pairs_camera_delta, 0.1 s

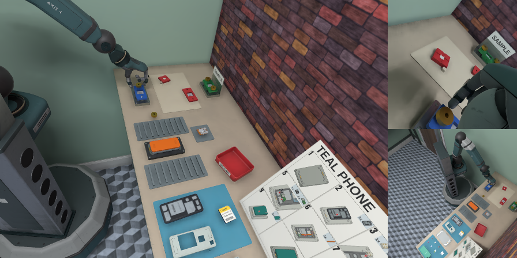R -234 -189 983, -14 67 73, 90 -22 38, 25, tips 15 19 125, 15 74 125, 7 43 74. Base. Camera 665, 15 -67 -72

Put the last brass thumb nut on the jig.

position x=+4 y=-10 z=-15 rotation rx=-0.1 ry=+0.1 rz=+0.0 grip=-3 thumb thumb_x=+0 thumb_y=+2 thumb_z=+0 index index_x=+0 index_y=-2 index_z=+0 middle middle_x=+0 middle_y=+0 middle_z=+0 | base forward=+0 left=+0 turn_left=+0.0
